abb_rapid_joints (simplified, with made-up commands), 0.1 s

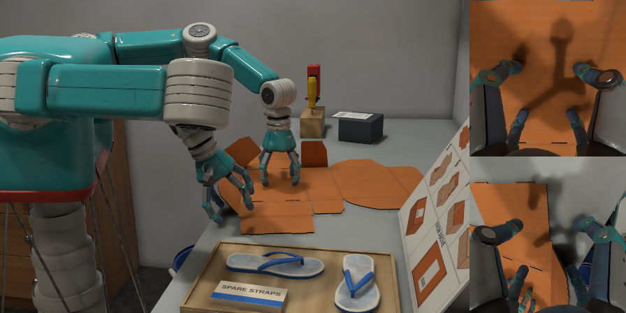R joints 86 52 -92 132 53 -77 -20, 404 -150 37, 40 2 -91, -54 81 -22, 85, tips 0 -49 123, 49 0 123, 0 49 123, -50 0 123. L joints 99 22 -103 64 109 -66 -87, 543 53 15, 0 0 -100, 81 59 -1, 85, tips 0 50 123, 50 0 123, 0 -49 123, -48 0 123. Torso joints 308. Base. Camera 310 -1129 447, 10 95 -30, 99 -12 -4
T_ROB_R: MoveAbsJ [86.2,51.7,-91.5,131.8,53.1,-77.3,-20.0], v10, fine, tool0;
T_ROB_R: g_MoveTo 84.7;
T_ROB_R: Set_thumb [0.0,-48.9,122.6];
T_ROB_R: Set_index [49.4,0.0,123.3];
T_ROB_R: Set_middle [0.0,49.2,122.9];
T_ROB_R: Set_ring [-49.7,0.0,123.1];
T_ROB_L: MoveAbsJ [99.3,22.2,-103.2,64.0,109.3,-65.7,-87.3], v10, fine, tool0;
T_ROB_L: g_MoveTo 85.4;
T_ROB_L: Set_thumb [0.0,49.6,123.1];
T_ROB_L: Set_index [50.1,0.0,123.0];
T_ROB_L: Set_middle [0.0,-49.2,123.1];
T_ROB_L: Set_ring [-48.4,0.0,123.1];
Set_torso [308.4];
Set_base [0.0,0.0,0.0];

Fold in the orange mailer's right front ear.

T_ROB_R: MoveAbsJ [87.3,52.9,-90.5,127.7,55.9,-74.6,-24.9], v200, fine, tool0;
T_ROB_R: g_MoveTo 85.3;
T_ROB_R: Set_middle [0.0,49.3,122.8];
T_ROB_R: Set_ring [-49.8,0.0,123.1];
T_ROB_L: MoveAbsJ [98.4,21.9,-103.6,63.7,109.0,-65.0,-87.5], v60, fine, tool0;
T_ROB_L: g_MoveTo 84.7;
T_ROB_L: Set_thumb [0.0,49.5,123.1];
T_ROB_L: Set_index [47.6,0.0,124.0];
T_ROB_L: Set_middle [0.0,-48.5,123.2];
T_ROB_L: Set_ring [-50.1,0.0,123.8];
Set_base [-0.1,0.0,0.0];
